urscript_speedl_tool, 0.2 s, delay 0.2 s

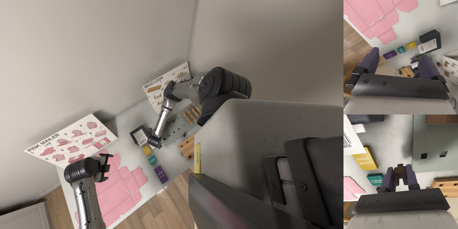R -109 905 110, 0 100 0, 78 0 63, 27. L -337 646 -37, 0 100 0, 7 0 100, 94. Base. Head -86 69. Camera 975, 0 93 36, 100 0 0

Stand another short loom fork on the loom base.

speedl(in_tool([-0.182, 0.202, -0.048, -0.01, -0.01, 0.09]), a=5) # right
rq_move(251) # right
speedl(in_tool([0.000, 0.000, 0.000, 0.00, 0.00, 0.00]), a=5) # left
rq_move(0) # left
set_base([0.000, 0.000, 0.00])
set_head([0.00, 0.00])
